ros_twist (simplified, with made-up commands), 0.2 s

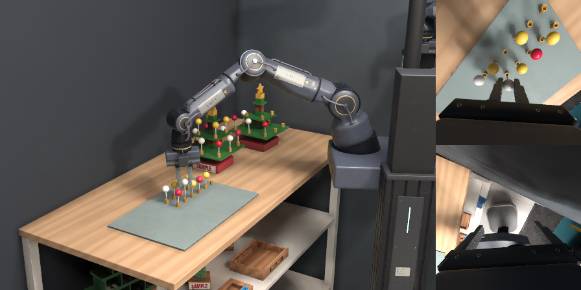R 358 -118 360, 0 0 -100, 0 -100 0, 110. L -123 727 80, 4 -6 -100, 19 -98 6, 23. Base. Camera -2098 464 962, 93 7 -35, 8 -100 0

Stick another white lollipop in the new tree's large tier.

right_twist: {linear: {x: -0.002, y: 0.001, z: 0.001}, angular: {x: 0.00, y: 0.00, z: 0.00}}
right_gripper: {position: 0.110}
left_twist: {linear: {x: 0.049, y: -0.043, z: 0.174}, angular: {x: -0.01, y: 0.01, z: 0.11}}
left_gripper: {position: 0.022}
cmd_vel: {linear: {x: 0.000, y: 0.000}, angular: {z: 0.00}}
